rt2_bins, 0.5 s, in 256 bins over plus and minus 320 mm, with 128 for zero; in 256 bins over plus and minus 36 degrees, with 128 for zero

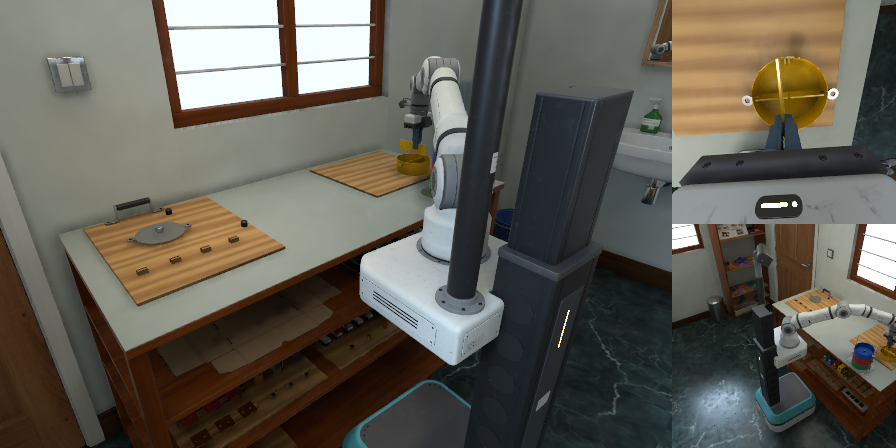R 620 -469 114, 0 0 -100, 7 -100 0, 2. Base. Camera -453 713 541, 72 -54 -43, -60 -80 -1

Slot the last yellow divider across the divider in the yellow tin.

0 128 124 124 128 128 128 254 128 128 128
